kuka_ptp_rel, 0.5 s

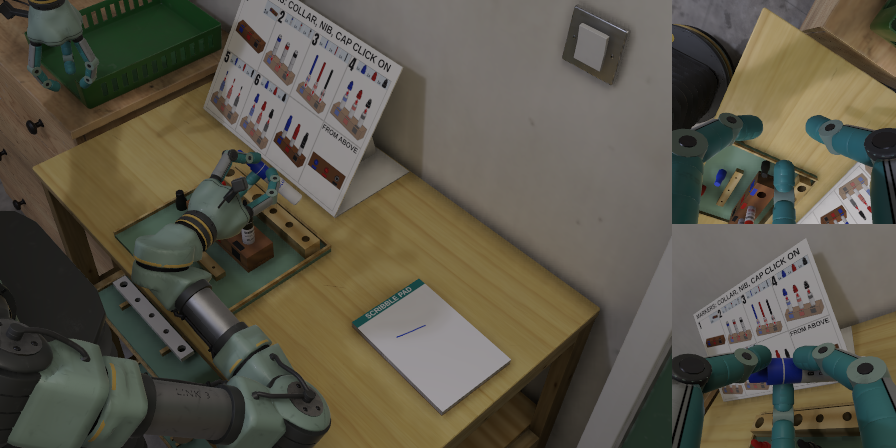R joints 48 24 -77 127 0 -92 -109, 541 6 207, 95 30 -6, 9 -46 -88, 22, tips 0 -20 145, 15 8 145, -18 10 146. L joints 96 69 -84 106 -129 125 53, 436 406 219, 0 0 -100, 51 86 0, 40, tips 0 28 147, 24 -14 146, -24 -14 147. Torso joints 361. Base. Camera -2 -765 1065, 47 51 -72, 74 -67 1

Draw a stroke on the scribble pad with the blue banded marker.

R: PTP_REL {A1 -10.20, A2 -25.11, A3 14.34, A4 -6.42, A5 0.74, A6 -8.36, A7 18.84}
R: GRIP(7.5)
L: PTP_REL {A1 0.02, A2 -0.13, A3 0.01, A4 0.12, A5 -0.05, A6 0.08, A7 0.19}
L: GRIP(39.6)
